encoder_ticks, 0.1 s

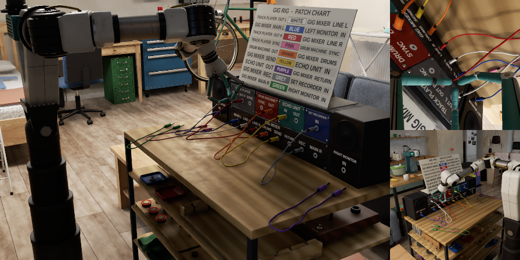R joints 94 21 -110 96 62 -66 -31, 716 -9 121, 46 0 -89, -38 90 -20, 15, tips 0 -14 167, 12 7 166, -12 7 166. Torso joints 423. Base. Camera -212 -1421 569, 45 84 -31, 88 -48 -2
3116,2290,802,3136,2753,1294,1693,15,0,-14,167,12,7,166,-12,7,166,423,0,0,2048

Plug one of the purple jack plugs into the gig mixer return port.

3138,2316,819,3194,2795,1260,1693,17,0,-15,168,13,8,167,-13,7,167,423,0,0,2048
